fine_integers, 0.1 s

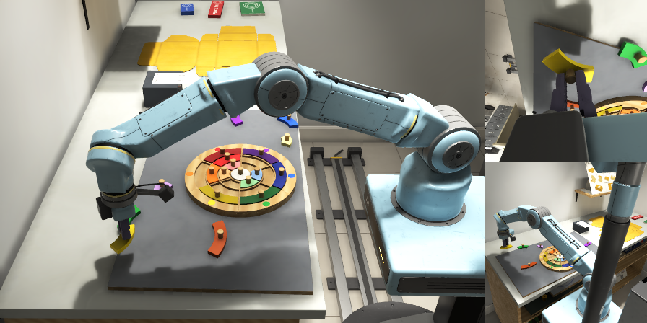R 723 159 102, 1 1 -100, 46 -89 0, 13. Base. Camera 468 958 859, 2 -81 -58, -100 -2 0
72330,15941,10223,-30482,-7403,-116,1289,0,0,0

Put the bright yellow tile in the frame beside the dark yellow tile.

69202,12226,10993,-31227,-2626,-137,31,0,-6,2
